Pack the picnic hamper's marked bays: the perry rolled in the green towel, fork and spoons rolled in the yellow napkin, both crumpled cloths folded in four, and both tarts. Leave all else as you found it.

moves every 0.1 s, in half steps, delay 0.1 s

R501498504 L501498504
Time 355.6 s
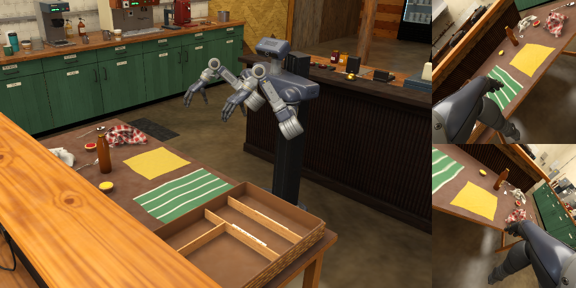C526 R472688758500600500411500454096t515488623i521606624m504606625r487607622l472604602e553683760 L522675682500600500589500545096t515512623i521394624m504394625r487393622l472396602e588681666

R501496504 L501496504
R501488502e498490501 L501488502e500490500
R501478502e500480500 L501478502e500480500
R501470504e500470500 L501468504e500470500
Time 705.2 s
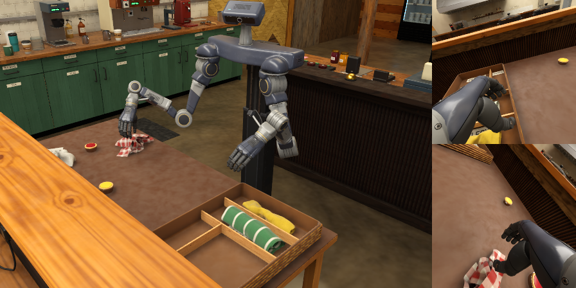C526 R391710704500600499481499402052t515513624i521580625m504581625r488581621l473583609e456699732 L522689595457589516558513581057t515490624i521417625m504417625r487417622l473414609e584702655

R474510504501502502500 L483498528510490518500
R478512503 L483498528510490518500
R482512501 L483498528510490518500
R484512501500502500500 L484498530510490518500
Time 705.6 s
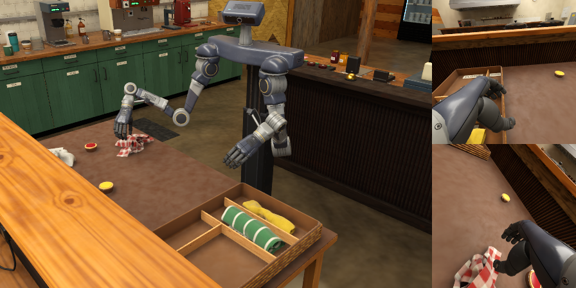C526 R385713705500600499480499402052t515513624i521580625m504581625r488581621l473583609e453697732 L517688601443580518549515586057t515490624i521417625m504417625r487417622l473414609e579706665

R482512501 L484498530509490516500
R482514501 L483498528509490516500
R484514501500502500500 L483498528510490518500
R484514501 L484498530510490518500
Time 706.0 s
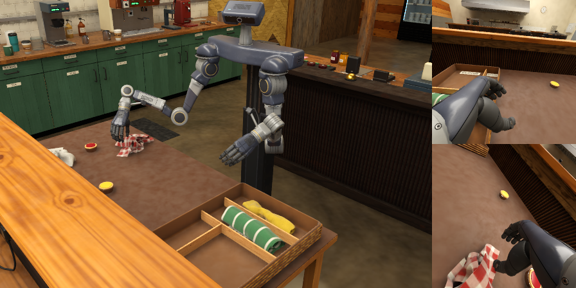C526 R380716705500600499479500402052t515513624i521580625m504581625r488581621l473583609e451696732 L512688608432571519540514591057t515490624i521417625m504417625r487417622l473414609e572708676

R482512501 L484498530510490518500
R482512501501502502500 L481498529510490518500
R482514501 L481498529510490518500
R483514499 L484498530509490516500
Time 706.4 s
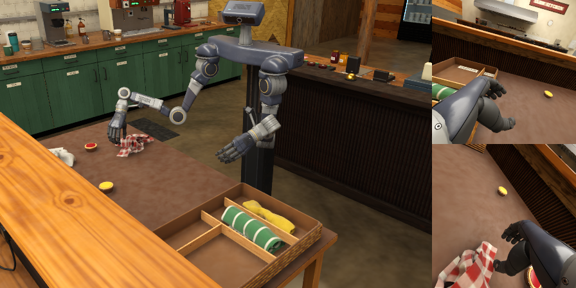C526 R376719705500600500477500403052t515513624i521580625m504581625r488581621l473583609e449695732 L508687614421559518530512594057t515490624i521417625m504417625r487417622l473414609e563708690

R487512500498502501500 L484498530509490516500
R496512501 L484498530510490518500e452472569
R502512501 L484500530510488518500e452466569
R502512499 L483498528510488518500e458462567
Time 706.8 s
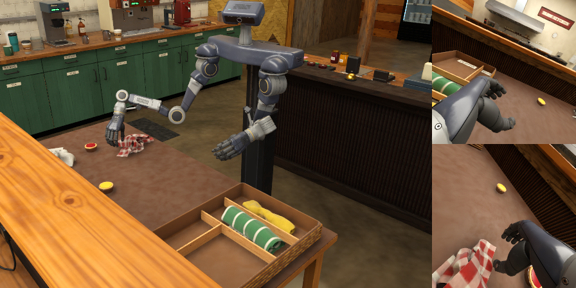C526 R374723705500600499476499403052t515513624i521580625m504581625r488581621l473583609e448694732 L503686620413547515521508597057t515490624i521417625m504417625r487417622l473414609e553703705

R502512499 L481500529510490518500e465458563
R504512499 L483500528510490518500e469452564
R504512501 L484498530510490518500e475448562
R502512501 L482498531510490518500e478446559
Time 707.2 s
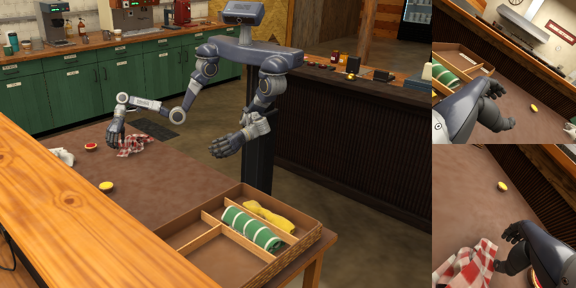C526 R373726704500600499476499403052t515513624i521580625m504581625r488581621l473583609e449695733 L498686626406533510512503599057t515490624i521417625m504417625r487417622l473414609e544693720

R502508501 L490500522508492512500e487460539
L497500509e496484514
Le498498501
L504500499
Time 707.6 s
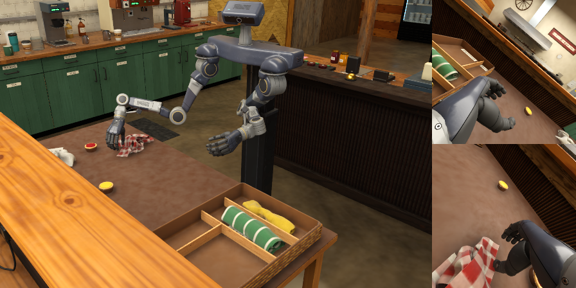C526 R373727705500600499476499403052t515513624i521580625m504581625r488581621l473583609e450696733 L496685630404526507507500600057t515490624i521417625m504417625r487417622l473414609e541685729

hold
hold
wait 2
L504500499
hold
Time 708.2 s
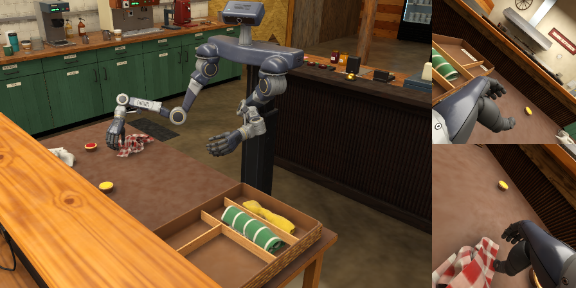C526 R373727705500600499476499403052t515513624i521580625m504581625r488581621l473583609e450696733 L496685630404526507507500600057t515490624i521417625m504417625r487417622l473414609e541685729

hold
R502500499
R502510499501500502500
R502520499
R504524499501500502500
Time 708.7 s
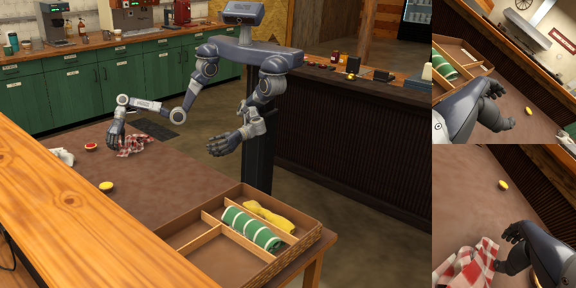C526 R373729705499600499476499403052t515513624i521580625m504581625r488581621l473583609e450696733 L496685630404526507507500600057t515490624i521417625m504417625r487417622l473414609e541685729

R504524499
R502524499501500502500
R502524499
R502516499
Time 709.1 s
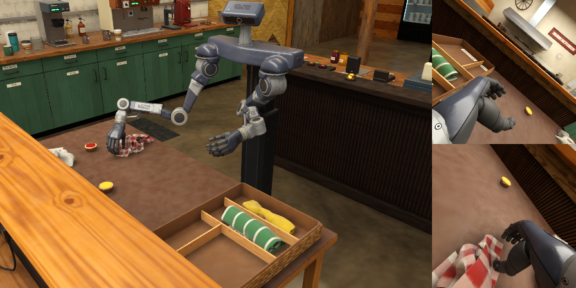C526 R373735704498600500477499403052t515513624i521580625m504581625r488581621l473583609e452697734 L496685630404526507507500600057t515490624i521417625m504417625r487417622l473414609e541685729

R502506501
R502504501
hold
R504504499
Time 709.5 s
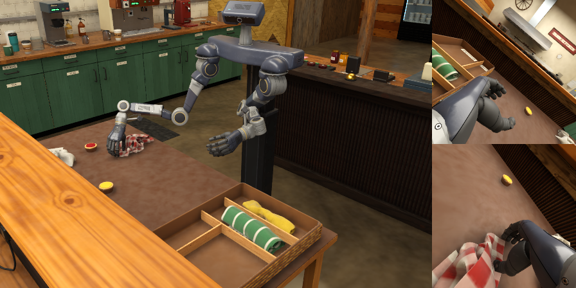C526 R373737704498600500476499403053t515513624i521580625m504581625r488581621l473583609e452697734 L496685630404526507507500600057t515490624i521417625m504417625r487417622l473414609e541685729

Rt499501500
R502504501
hold
Rt500505501i500496500m500496500r500496500l500496500
R501504498t500513500i500488500m500488500r500488500l500488500
R501504496t500512500i500488500m500488500r500488500
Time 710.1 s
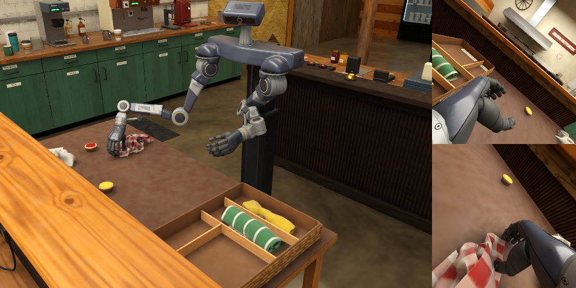C526 R373737704498600500476500403052t515513624i521579625m504580625r488580621l473582609e452697734 L496685630404526507507500600057t515490624i521417625m504417625r487417622l473414609e541685729

R502504493t500512500i500489500m500489500r500490500l500490500
R502504493t500509500i500495500m500495500l500495500
R502504493t501504500i500497500m500497500
R502506493496500501500r500498500l500498500
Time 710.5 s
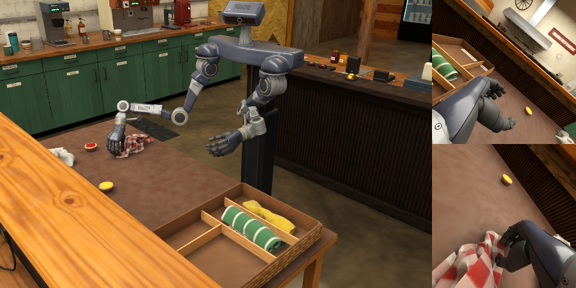C526 R373736703498600500476500403027t514524625i521566625m504566625r488566621l472569609e451697733 L496685630404526507507500600057t515490624i521417625m504417625r487417622l473414609e541685729

R503506495t501509498i500495499m500497499r500493500l500493500
R503506495t500505500i501500500m500499500r499500500l500499500
R502506493t501508498i500497499m500498499r500496500l500495500
R502504493t501501500i500502500m500501500r500503500l500503500
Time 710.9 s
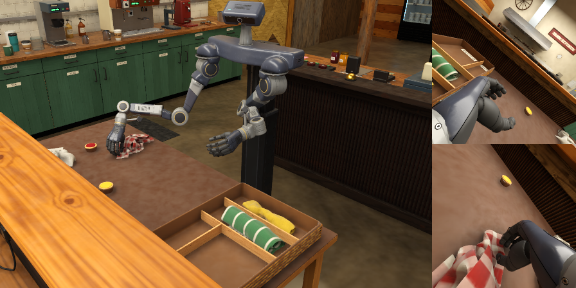C526 R373737702497600499476498403020t514528624i521562625m504564625r488562622l472564609e452697733 L496685630404526507507500600057t515490624i521417625m504417625r487417622l473414609e541685729

R502504493
R502504493
Rt501500501
hold
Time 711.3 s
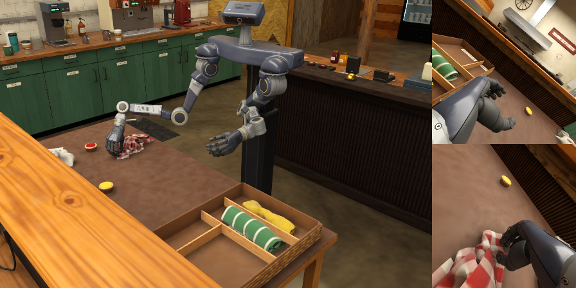C526 R372737701498600499476498403021t515528624i521564625m504565625r487565622l472566609e451697733 L496685630404526507507500600057t515490624i521417625m504417625r487417622l473414609e541685729

hold
hold
R502496501t501497500i500505501m500504501r500505500l500505500
R504486501499498498500t501487500i500513501m500513501r500511500l500513500
R504484499500488500500t501484499i500513500m500513500r500512500l500513500
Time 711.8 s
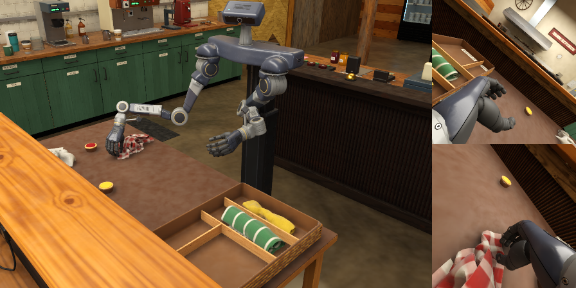C526 R373736701498600499477499403025t515527625i521567626m504567625r487568622l472570610e451697733 L496685630404526507507500600057t515490624i521417625m504417625r487417622l473414609e541685729

R504490499502480501500t500489499r500509500 L504498501
R506494500502476501500t500497500
R508496500504474499500
R506494498504476499500t500502500
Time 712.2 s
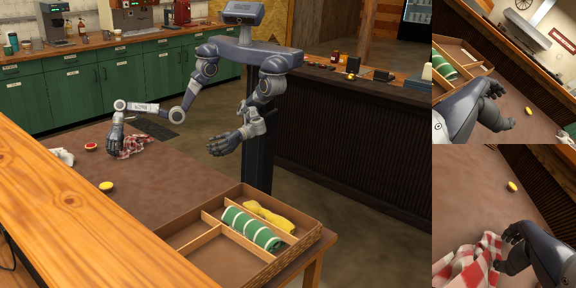C526 R373734700498600501495501400049t515514625i521578625m504578625r487579622l472581610e447694733 L496685630404526507507500600057t515490624i521417625m504417625r487417622l473414609e541685729

R504496499504476501500
R506496498504476501500
R506498498504478499500
R504506499502486499500
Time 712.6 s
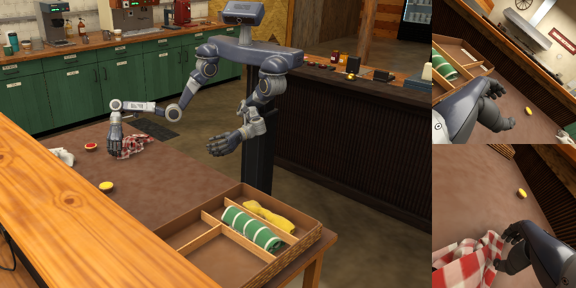C526 R374734700498600503511504401048t516516624i521578625m504578625r487579622l472581610e443692733 L496685630404526507507500600057t515490624i521417625m504417625r487417622l473414609e541685729

R504514501
R502512501
R502506499
R502502499
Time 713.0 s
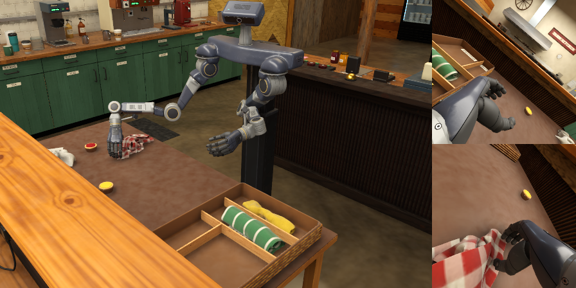C526 R374736700498600504515504401048t516516624i521578625m504578625r487579622l472581610e442691733 L496685630404526507507500600057t515490624i521417625m504417625r487417622l473414609e541685729

R502504499
hold
hold
R502502501t499504500i500496500m500496500r500496500l500497500
R503502503t499512500i500488500m500488500r500488500l500489500
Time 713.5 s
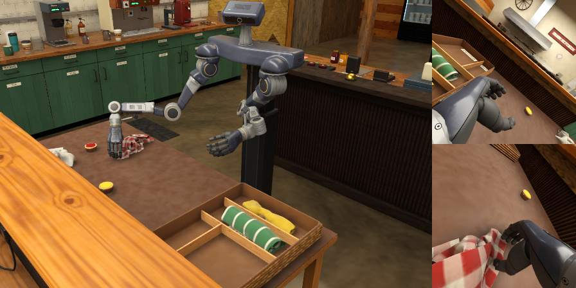C526 R374737700498600503515504401047t516516624i521578625m504578625r487579622l472581610e442690733 L496685630404526507507500600057t515490624i521417625m504417625r487417622l473414609e541685729

R502504506r500488500
Rt500510500i500489500m500490500l501489500
R504502505t501507498i500497499m500499499r500495500l501495500
R504502505502500501500t502515496i499492498m500497499r500495500l500495500
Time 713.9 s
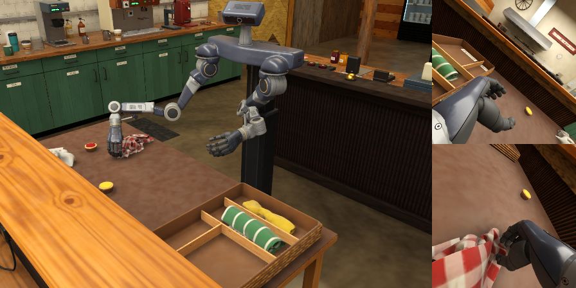C526 R374737701498600503515504401022t515528624i521565625m504565625r487566622l472568610e442690733 L496685630404526507507500600057t515490624i521417625m504417625r487417622l473414609e541685729

R502502506t502521493i499489497m500495498r500495500l500496500
R502500506
Rm500496500r500497500l500497500
R503498503t501505498i500495499m500497500r500497500l500497500
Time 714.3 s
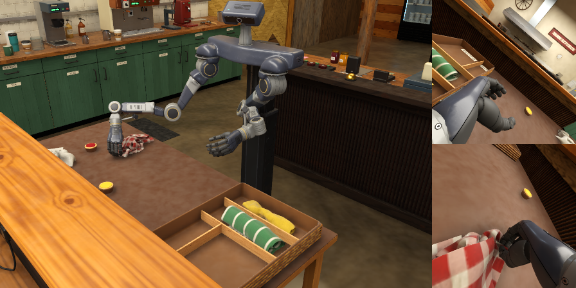C526 R374737702497600504515505401000t516544620i520559623m504560623r487561622l472563610e442691734 L496685630404526507507500600057t515490624i521417625m504417625r487417622l473414609e541685729

R501498504t500503499
R501500504t500500501i500497500r500498500l500498500
R503500503502500499500t499497502i500498500m500500501r500498500l500498500
Rt499496502i500499500r500498500
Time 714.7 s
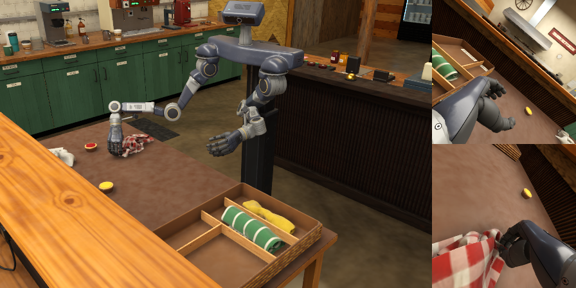C526 R374737702497600504515505401000t516543621i520558624m504559623r487558622l472560610e442691734 L496685630404526507507500600057t515490624i521417625m504417625r487417622l473414609e541685729

Rt499495502r500498500l500498500
Rt500496502i500501501r500498500
Rt500496502
Rt500496501m500500501l500499500
Rt500497501r500499500l500498500
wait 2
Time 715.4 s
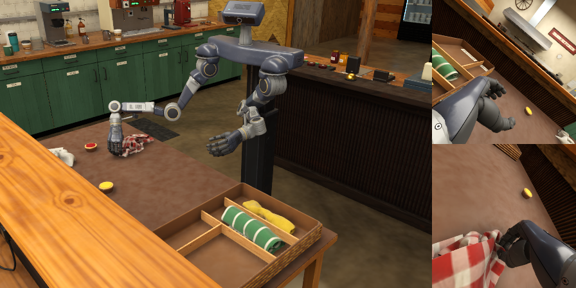C526 R374737703498600505515505401006t515537624i520558625m504559625r487554622l472556610e442691734 L496685630404526507507500600057t515490624i521417625m504417625r487417622l473414609e541685729

Rt500501500i501500500m500499500r500499500
Rt501510497i500495499m500497499
Rt502519493i500490497m500494498
R502500501498500501500t503524489i499488495m500493497r500499500l500499500
Ri499488495
Ri499487495m501494498r500499500l500498500
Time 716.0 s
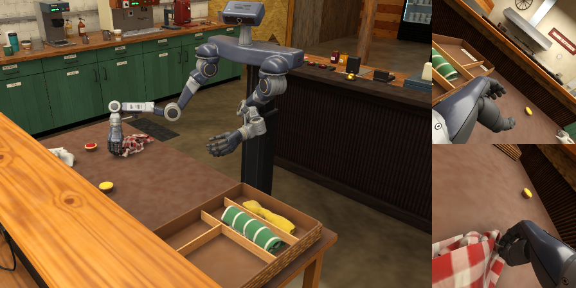C526 R374737703498600504515505401000t516542622i521556624m504555624r487553622l472556610e442691734 L496685630404526507507500600057t515490624i521417625m504417625r487417622l473414609e541685729

Rr500499500
Rt503521490r500499500
Rt503522490i500486495r500499500
Rr500499500
R502500499l501499500
Rt503522490m500493497r500499500
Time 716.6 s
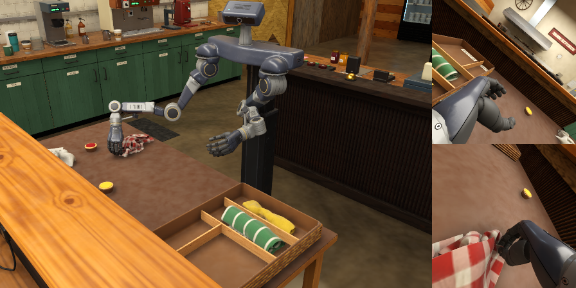C526 R374737703497600504515504401000t516543622i522556625m505555625r487551622l472553610e442691734 L496685630404526507507500600057t515490624i521417625m504417625r487417622l473414609e541685729

R504498499i498485494
R504488499
R502474499498500499500
R503458497491500498500r500499500
R506448494487502500500
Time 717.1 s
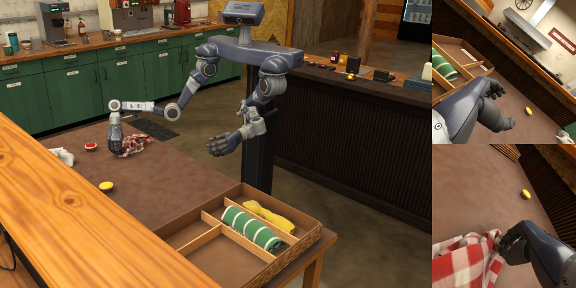C526 R374734703498600503515504401000t515543623i520556625m504554625r487551622l473553610e442690734 L496685630404526507507500600057t515490624i521417625m504417625r487417622l473414609e541685729

R508446491487502500500
R507452489489502497500
R504470493493502498500t503523489
hold
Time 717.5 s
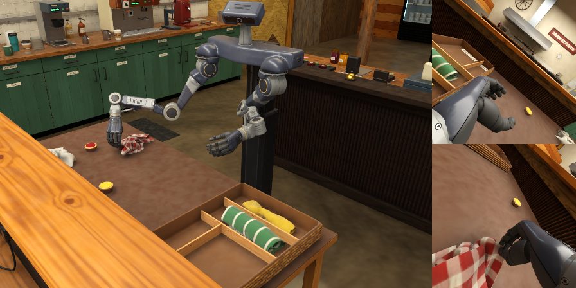C526 R375723700499600494513494401000t515543623i520556625m504554625r487550622l473553610e441690733 L496685630404526507507500600057t515490624i521417625m504417625r487417622l473414609e541685729

hold
R502498501l500499500
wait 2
R504498499
hold
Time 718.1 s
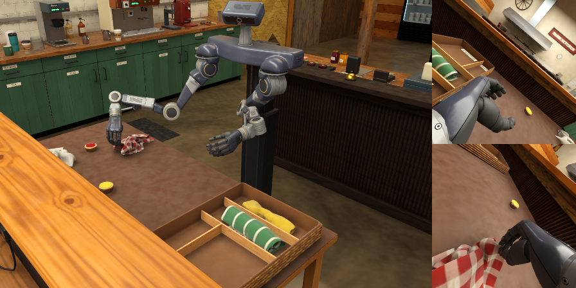C526 R374722700499600493513493401000t515543623i520557625m504554625r487550622l473552610e441690733 L496685630404526507507500600057t515490624i521417625m504417625r487417622l473414609e541685729

hold
hold
R513472494489500499500
R524446489479502498500
R528436487476504497500e512504486
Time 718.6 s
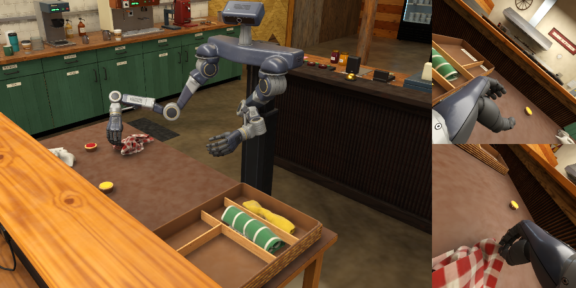C526 R375720699500599490513490401000t515543623i520557625m504554625r487550622l473552610e442690733 L496685630404526507507500600057t515490624i521417625m504417625r487417622l473414609e541685729

R528438487476504497500e510502484
R525438486476504497500
R525440486478504496500
R525440486478504496500
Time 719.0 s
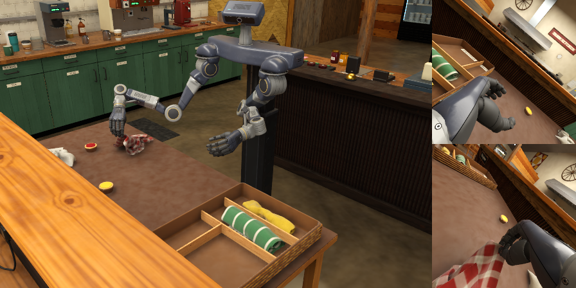C526 R381706696501596472509472405000t515543623i520557625m504554625r487550622l473552610e444691730 L496685630404526507507500600057t515490624i521417625m504417625r487417622l473414609e541685729

R527440486476504497500
R533440484476504497500
R538440480479504498500e519512501
R541440477481502499500e519518515
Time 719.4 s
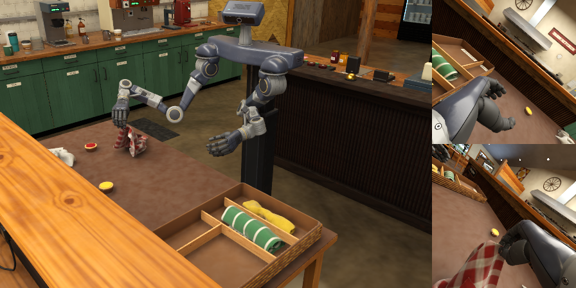C526 R387693692502589455505455411000t515543623i520557625m504554625r487550622l473552610e447692727 L496685630404526507507500600057t515490624i521417625m504417625r487417622l473414609e541685729

R542442479479502500500e518520519
R542442479479502498500e519518515
R541440477479502498500
R541440477479504500500
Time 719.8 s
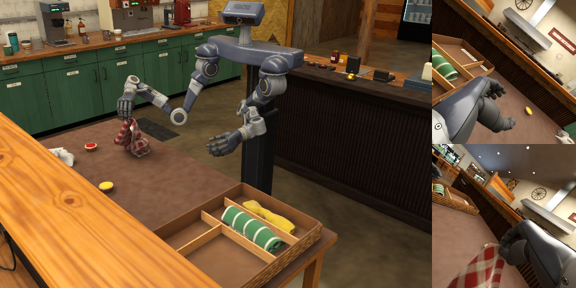C526 R395679686502581442503442419000t515543622i520557625m504554625r487550622l473552610e452696731 L496685630404526507507500600057t515490624i521417625m504417625r487417622l473414609e541685729

R541442477479504500500
R541442477479502498500
R541442477479502498500
R540444480479502500500
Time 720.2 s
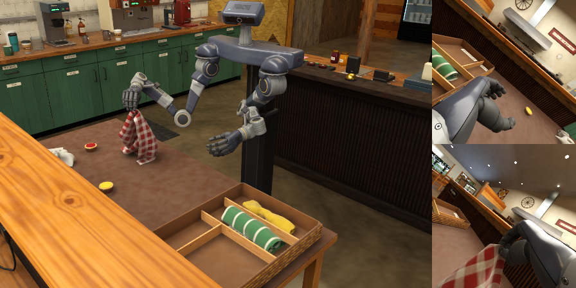C526 R404666681500571430501430429000t515543622i520557625m504554624r487550622l473552610e456698729 L496685630404526507507500600057t515490624i521417625m504417625r487417622l473414609e541685729

R540444480481502499500
R540450480481504499500
R540458480482504501500
R540460482484504501500
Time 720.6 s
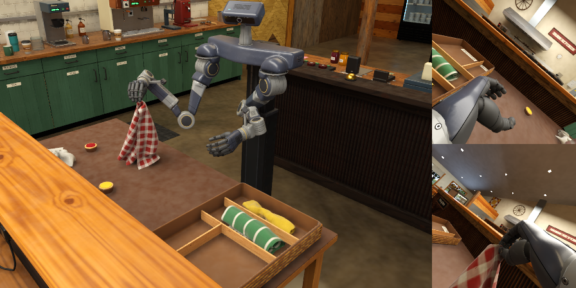C526 R412653676499560420499420440000t515543622i520557625m504554624r487550622l473552610e461700727 L496685630404526507507500600057t515490624i521417625m504417625r487417622l473414609e541685729

R540460482484502501500
R540462482484502501500
R538462482484504501500
R538462482484504501500
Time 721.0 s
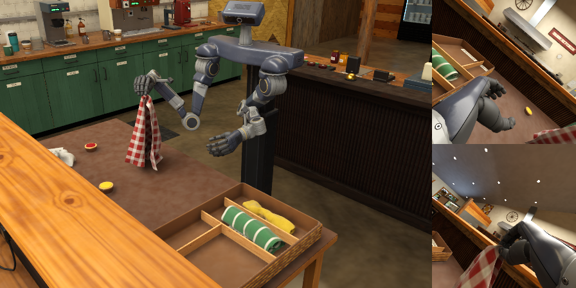C526 R421644671497549413498413451000t515543622i520557625m504554624r487550622l473552610e467702727 L496685630404526507507500600057t515490624i521417625m504417625r487417622l473414609e541685729

R540462482484504501500
R540460482484504501500
R538462482484502501500
R529474487490502501500
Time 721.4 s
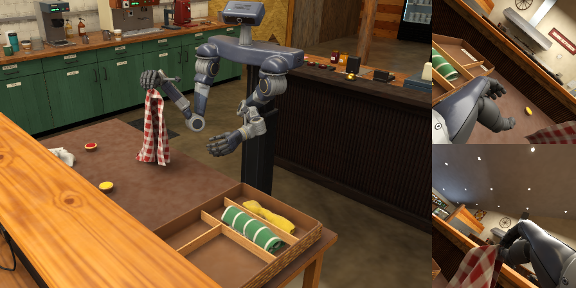C526 R429635667494538408497408462000t515543622i520557625m504554624r487550622l473552610e473703728 L496685630404526507507500600057t515490624i521417625m504417625r487417622l473414609e541685729

R520484492
R519488492
R517488495
hold
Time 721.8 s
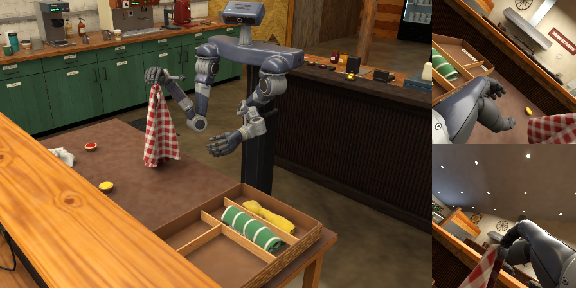C526 R434631664493534406497406466000t515543622i520557625m504554624r487550622l473552610e475704728 L496685630404526507507500600057t515490624i521417625m504417625r487417622l473414609e541685729

R504496501
hold
hold
hold
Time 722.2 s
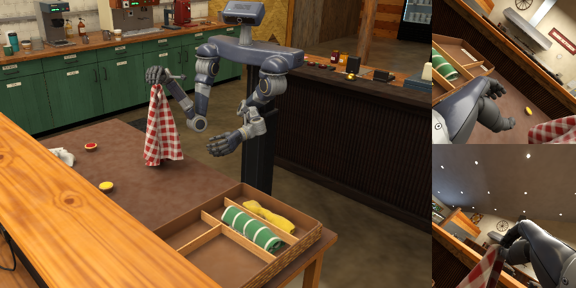C526 R435630663493534406497406466000t515543622i520557625m504554624r487550622l473552610e474704727 L496685630404526507507500600057t515490624i521417625m504417625r487417622l473414609e541685729

hold
hold
hold
hold
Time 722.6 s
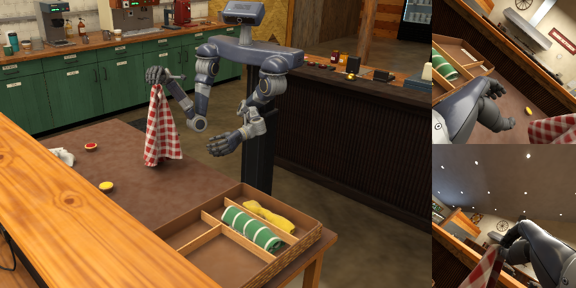C526 R435630663493534406497406466000t515543622i520557625m504554624r487550622l473552610e474704727 L496685630404526507507500600057t515490624i521417625m504417625r487417622l473414609e541685729

hold
hold
hold
hold
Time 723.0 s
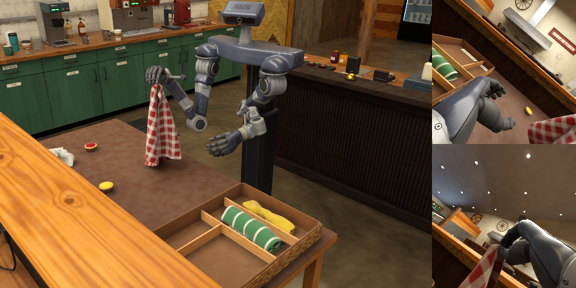C526 R435630663493534406497406466000t515543622i520557625m504554624r487550622l473552610e474704727 L496685630404526507507500600057t515490624i521417625m504417625r487417622l473414609e541685729

hold
hold
hold
hold
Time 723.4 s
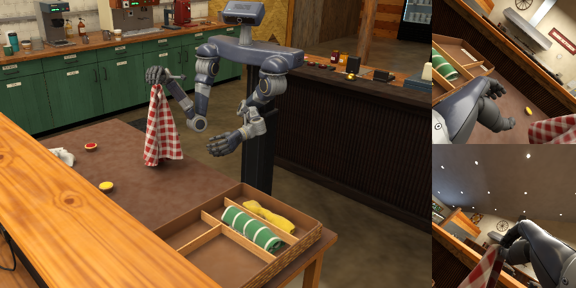C526 R435630663493534406497406466000t515543622i520557625m504554624r487550622l473552610e474704727 L496685630404526507507500600057t515490624i521417625m504417625r487417622l473414609e541685729

hold
hold
hold
hold
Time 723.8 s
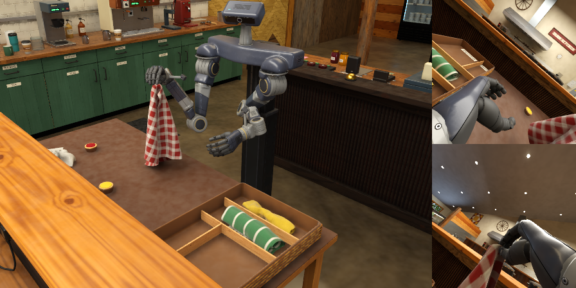C526 R435630663493534406497406466000t515543622i520557625m504554624r487550622l473552610e474704727 L496685630404526507507500600057t515490624i521417625m504417625r487417622l473414609e541685729

hold
hold
hold
hold
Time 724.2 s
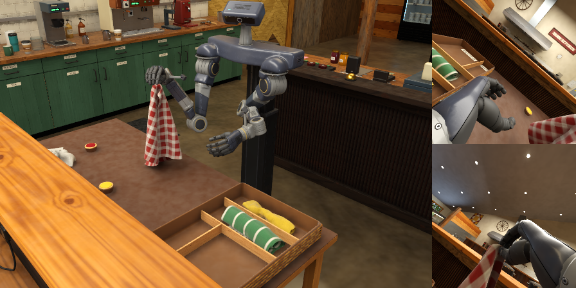C526 R435630663493534406497406466000t515543622i520557625m504554624r487550622l473552610e474704727 L496685630404526507507500600057t515490624i521417625m504417625r487417622l473414609e541685729

hold
hold
hold
hold
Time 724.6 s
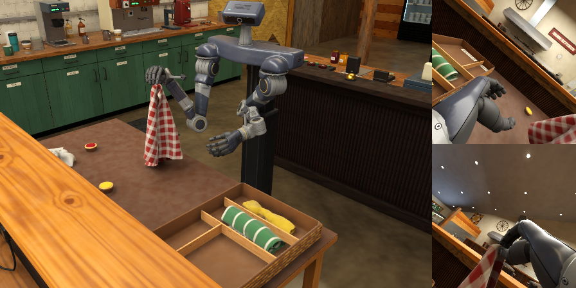C526 R435630663493534406497406466000t515543622i520557625m504554624r487550622l473552610e474704727 L496685630404526507507500600057t515490624i521417625m504417625r487417622l473414609e541685729

hold
L482520503500514500500
L461540503500528500500
R504500499 L454548501500532500500
L454548501500532500500
